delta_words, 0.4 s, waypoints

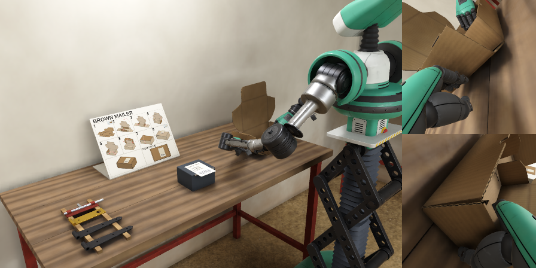R 419 691 1842, -26 89 38, -72 9 -69, 5, tips 15 36 124, 20 56 122, 4 57 124, -12 56 121, -27 57 109. L 154 683 1556, -2 89 45, -54 37 -76, 31, tips 14 -63 113, 21 -107 124, -1 -112 126, -13 -109 120, -28 -105 102. Base. Camera 1559, -1 34 94, 100 3 0

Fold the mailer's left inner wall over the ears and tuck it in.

R right 4 down 17 away 3 tipright 1 close 5t501512496i501500501m500499500r500499499l500500500 L right 24 up 35 away 28 tipaway 8 cw 2 tipleft 3 open 3t501498499i500496498m508489496r501500500l500497498 B500500500
